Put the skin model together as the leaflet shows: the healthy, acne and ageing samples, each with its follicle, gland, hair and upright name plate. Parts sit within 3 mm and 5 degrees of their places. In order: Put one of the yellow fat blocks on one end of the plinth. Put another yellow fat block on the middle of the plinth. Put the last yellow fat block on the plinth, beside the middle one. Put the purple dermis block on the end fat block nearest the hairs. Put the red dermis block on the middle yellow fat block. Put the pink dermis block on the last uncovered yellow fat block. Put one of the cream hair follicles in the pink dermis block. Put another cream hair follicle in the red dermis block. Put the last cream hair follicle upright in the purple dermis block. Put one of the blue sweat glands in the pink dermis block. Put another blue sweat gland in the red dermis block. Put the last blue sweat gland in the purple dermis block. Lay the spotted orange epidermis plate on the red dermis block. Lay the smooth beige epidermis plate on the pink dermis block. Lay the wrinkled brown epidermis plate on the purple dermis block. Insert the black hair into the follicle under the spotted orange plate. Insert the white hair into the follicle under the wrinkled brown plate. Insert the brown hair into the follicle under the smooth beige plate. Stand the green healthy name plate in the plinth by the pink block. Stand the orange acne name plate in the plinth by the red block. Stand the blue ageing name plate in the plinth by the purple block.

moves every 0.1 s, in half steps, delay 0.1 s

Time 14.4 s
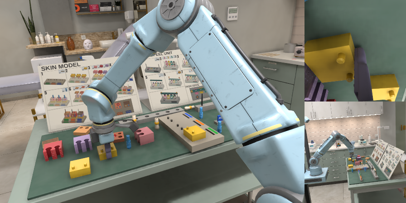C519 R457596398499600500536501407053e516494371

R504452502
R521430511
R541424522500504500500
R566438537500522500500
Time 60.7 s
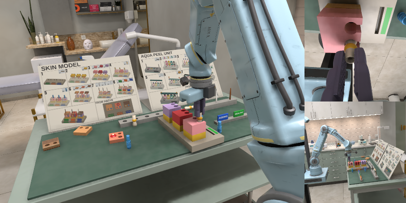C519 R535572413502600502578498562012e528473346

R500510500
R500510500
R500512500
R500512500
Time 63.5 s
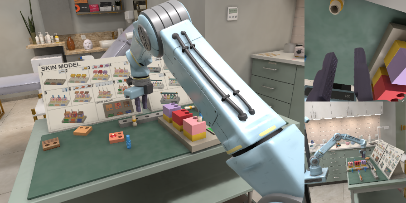C519 R482578450501600500566499575025e503505374

R461528528
R479522515500498500500
R494510506
hold
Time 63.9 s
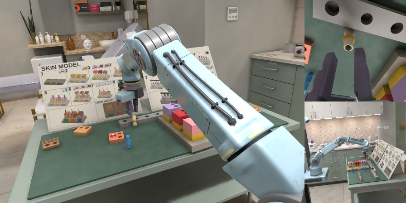C519 R477582454500600500565500576025e501513378

hold
R500500500
R500508500
R498520500
R498528498
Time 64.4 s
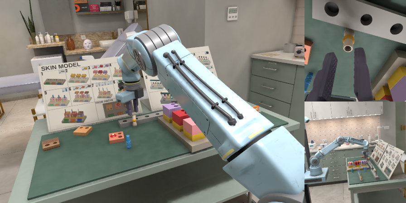C519 R477583454500600500565500576025e501513378

R498526496
R498516498
R498506498
hold
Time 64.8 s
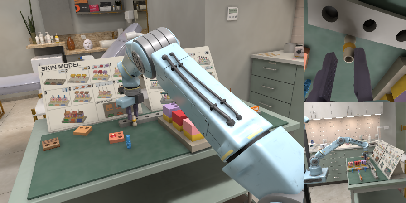C519 R476588454500600500565500576025e500514379

hold
R500500500500500500482
hold
hold
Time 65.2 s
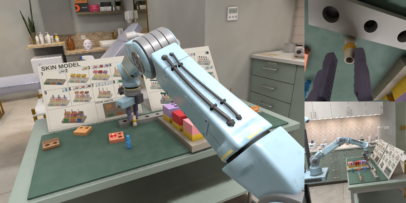C519 R476588454500600500565500576020e500514378

hold
hold
hold
hold
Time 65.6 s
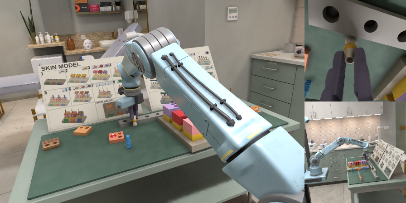C519 R476588454500600500565500576013e500514378

hold
R502478500
R508456498
R529438489500498502500
R555438477500496500500
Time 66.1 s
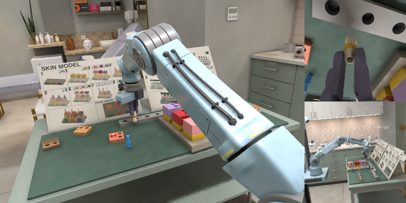C519 R479580453500600500564500577013e502509376

R579440466
R590450460500498500500
R600456459500498500500
R600462459498496500500
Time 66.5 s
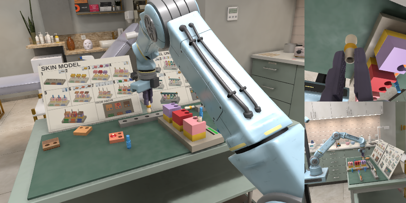C519 R498568445500600501562499578013e512493367

R600464457
R602466457500498498500
R596478459500498498500
R582494464
